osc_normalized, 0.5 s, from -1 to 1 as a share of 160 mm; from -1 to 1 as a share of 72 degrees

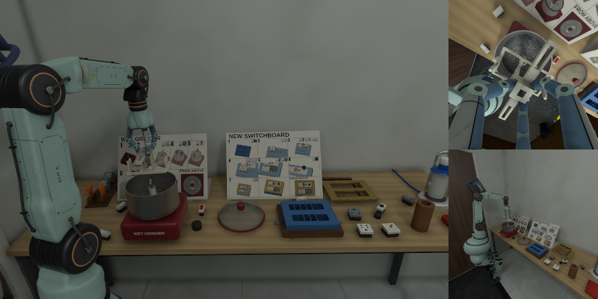R 345 -38 332, -1 0 -100, 19 -98 0, 30, tips 0 -23 145, 20 11 146, -21 12 145. Base. Camera -481 -515 724, 89 21 -41, 20 -98 -5

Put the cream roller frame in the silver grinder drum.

[0.000, 0.000, 0.000, 0.000, 0.000, 0.000, 0.78, 0.000, 0.000, 0.000, 0.000, 0.000, 0.000, 0.000, 0.000, 0.000, -0.017, 0.057, 0.002]
